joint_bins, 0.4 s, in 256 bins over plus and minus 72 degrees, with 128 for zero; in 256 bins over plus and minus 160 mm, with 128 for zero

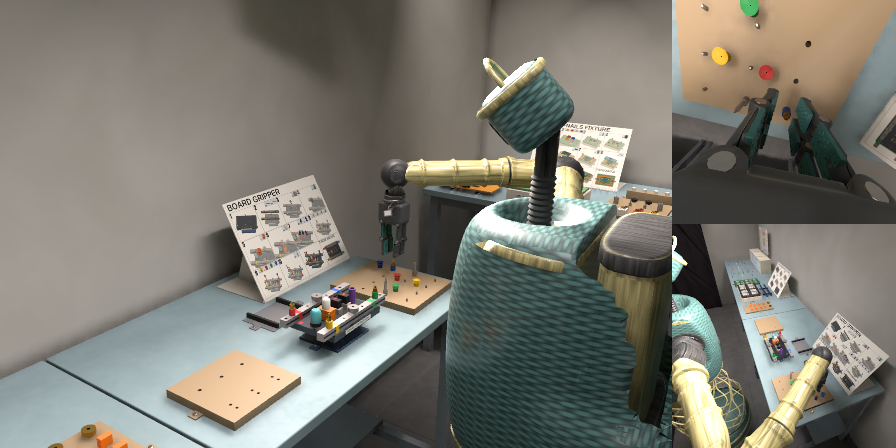R joints 123 78 60 116 -82 -90 -52, 604 -473 82, -1 1 -100, 100 -4 -1, 26. Torso joints 577. Base. Camera -265 1153 783, 52 -79 -32, -83 -55 0

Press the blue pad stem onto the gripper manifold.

127 129 126 124 126 130 123 59 128 128 128 128
